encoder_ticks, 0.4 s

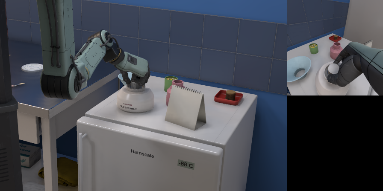R joints -48 -2 103 -33 -67 92, 495 326 108, 25 44 -86, 87 -49 0, 23, tips 21 27 148, 21 83 150, 8 54 76, -13 51 68. Torso joints 816. Base. Camera -297 -1174 731, 45 81 -37, 88 -47 3
1499,2022,3215,1670,1287,3095,23,21,27,148,21,83,150,8,54,76,-13,51,68,816,0,0,2048

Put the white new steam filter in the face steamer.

1500,2026,3246,1677,1258,3075,32,20,19,148,20,92,150,8,53,80,-13,50,72,816,0,0,2048
